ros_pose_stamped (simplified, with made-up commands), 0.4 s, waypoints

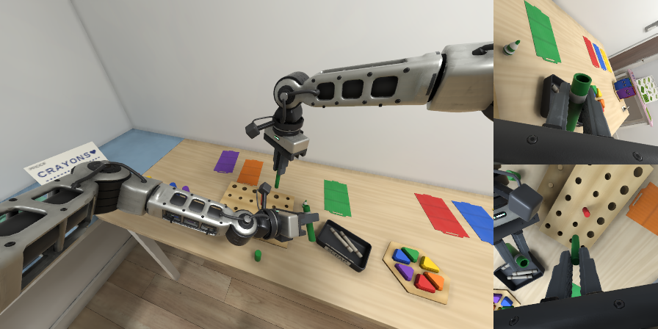R 479 -57 207, 0 0 -100, 83 55 0, 10. L 392 -148 114, 39 -88 -29, -58 -48 66, 17. Base. Head 5 40. Camera 125 7 515, 76 6 -65, 8 -100 0
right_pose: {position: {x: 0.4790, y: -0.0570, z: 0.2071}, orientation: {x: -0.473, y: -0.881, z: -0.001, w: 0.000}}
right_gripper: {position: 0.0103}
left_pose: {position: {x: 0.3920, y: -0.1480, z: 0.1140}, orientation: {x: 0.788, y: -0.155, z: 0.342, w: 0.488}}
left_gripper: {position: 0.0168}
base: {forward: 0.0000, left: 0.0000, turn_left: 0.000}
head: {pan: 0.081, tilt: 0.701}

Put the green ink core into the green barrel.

right_pose: {position: {x: 0.4718, y: -0.0256, z: 0.2428}, orientation: {x: -0.473, y: -0.881, z: 0.000, w: 0.000}}
right_gripper: {position: 0.0001}
left_pose: {position: {x: 0.4347, y: -0.0509, z: 0.1215}, orientation: {x: 0.748, y: -0.245, z: 0.495, w: 0.369}}
left_gripper: {position: 0.0000}
base: {forward: -0.0001, left: 0.0000, turn_left: 0.000}
